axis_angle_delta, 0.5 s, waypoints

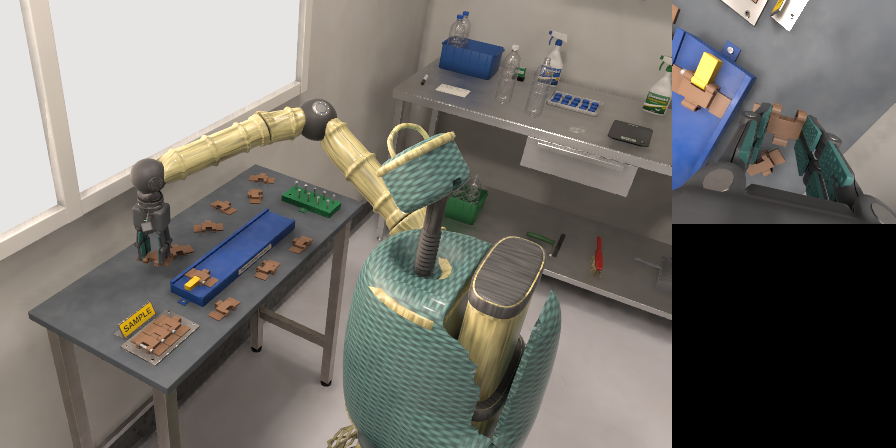R 742 126 88, 2 1 -100, 95 33 2, 42. Base. Camera -268 1087 1100, 38 -75 -55, -86 -50 9

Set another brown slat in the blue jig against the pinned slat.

position: -10.0 -8.0 -0.5; rotation: -0.01 0.06 -1.00 14.1; gripper: 3.2
base: 0.0 0.0 0.0
